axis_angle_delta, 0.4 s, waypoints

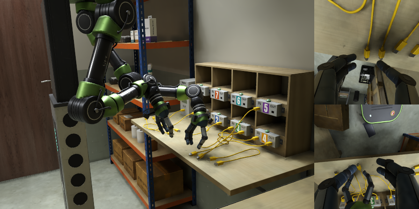R 284 -217 983, 26 1 -96, 0 100 1, 45, tips 0 -32 146, 12 31 147, -12 31 147. L 398 -262 919, -29 -3 -96, 14 -99 -1, 46, tips 0 32 145, 12 -32 146, -12 -31 146. Base. Camera -244 -1295 1402, 40 89 -23, 91 -42 -5

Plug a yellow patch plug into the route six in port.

right position: 0.0 0.1 0.0; rotation: -0.99 -0.14 0.02 0.1; gripper: 4.5; thumb: 0.0 0.0 0.0; index: 0.0 0.0 0.0; middle: 0.0 0.0 0.0
left position: 0.1 0.1 -0.3; rotation: 0.09 -0.38 -0.92 0.2; gripper: 4.2; thumb: 0.0 -0.3 0.0; index: 0.0 0.3 0.0; middle: 0.0 0.4 0.0
base: 0.1 0.0 0.1
